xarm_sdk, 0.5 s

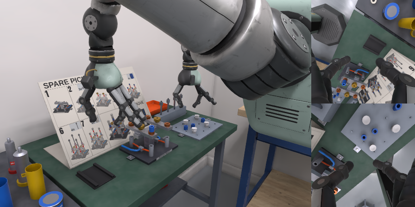R 458 -170 140, 0 -1 -100, -68 -73 1, 38, tips 0 -28 145, 23 101 131, 0 27 146, -23 103 129. L 423 271 223, 1 0 -100, 90 44 1, 50, tips 0 35 145, 23 -99 133, 0 -33 147, -23 -96 135. Base. Camera -47 613 463, 62 -71 -33, -75 -66 2
right.set_servo_cartesian([458.0, -169.8, 140.0, 179.5, -0.3, -42.8])
right.set_gripper_position(254)
right.move_thumb(0.0, -28.3, 144.6)
right.move_index(23.0, 100.6, 131.1)
right.move_middle(0.0, 27.1, 146.2)
right.move_ring(-23.0, 102.9, 128.8)
left.set_servo_cartesian([422.8, 271.2, 222.7, 179.4, 0.1, 116.0])
left.set_gripper_position(334)
left.move_thumb(0.0, 34.6, 144.8)
left.move_index(23.0, -98.7, 132.6)
left.move_middle(0.0, -32.7, 146.7)
left.move_ring(-23.0, -95.6, 135.1)
base.move(0.0, 0.0, 0.0)

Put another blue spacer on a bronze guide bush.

right.set_servo_cartesian([464.8, -287.5, 102.6, 179.7, -0.1, -38.5])
right.move_thumb(0.0, -27.6, 144.5)
right.move_index(23.0, 102.9, 128.8)
right.move_middle(0.0, 27.2, 146.2)
right.move_ring(-23.0, 102.7, 128.9)
left.set_servo_cartesian([422.7, 270.9, 223.1, 179.3, 0.0, 116.0])
left.set_gripper_position(340)
left.move_thumb(0.0, 35.0, 144.9)
left.move_index(23.0, -103.6, 127.9)
left.move_middle(0.0, -33.2, 146.8)
left.move_ring(-23.0, -99.6, 131.6)
base.move(0.0, -0.1, 0.0)
